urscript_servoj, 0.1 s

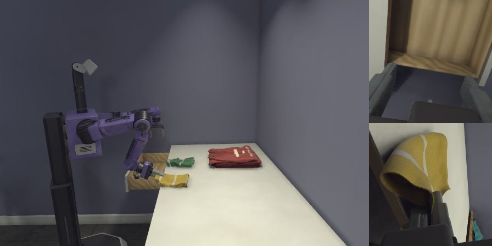R joints 107 22 21 130 -116 -121 113, 449 -276 841, 81 -46 -37, 32 -18 93, 8. L joints 76 45 110 70 -58 -119 -50, 602 310 932, -3 -8 -100, -91 41 0, 89. Torso joints 737. Base. Camera 59 -1595 1456, 38 90 -21, 92 -39 -3
servoj([1.8626, 0.3881, 0.3752, 2.2611, -2.0305, -2.1113, 1.9744]) # right
rq_move(233) # right
servoj([1.3326, 0.7800, 1.9225, 1.2257, -1.0038, -2.0749, -0.8791]) # left
rq_move(14) # left
set_torso([0.737])
set_base([0.000, 0.000, 0.0000])

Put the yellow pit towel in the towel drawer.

servoj([2.1147, 0.5035, 0.3641, 2.3665, -2.1026, -1.7417, 1.6385]) # right
rq_move(240) # right
servoj([1.3370, 0.7801, 1.9220, 1.2270, -0.9990, -2.0803, -0.8745]) # left
set_torso([0.735])
